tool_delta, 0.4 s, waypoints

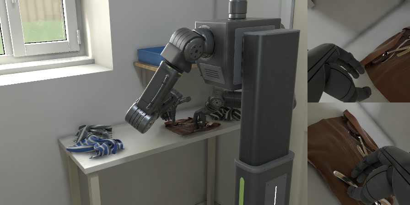R 213 603 1570, -3 100 3, -62 -4 79, 14, tips 13 26 104, 20 53 105, 6 53 105, -9 34 55, -18 33 50. L 71 548 1536, 15 97 21, 38 14 -91, 23, tips 12 -21 104, 18 -57 105, 4 -58 105, -11 -58 102, -24 -59 92. Base. Camera 1420, -1 29 96, 100 3 0

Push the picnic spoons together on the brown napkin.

R501500503500500500502t500498500i500501500m500501500r500500501l500500500 L500500500500500500499t500500500i500500500m500500500r500499500l500500500 B500500500
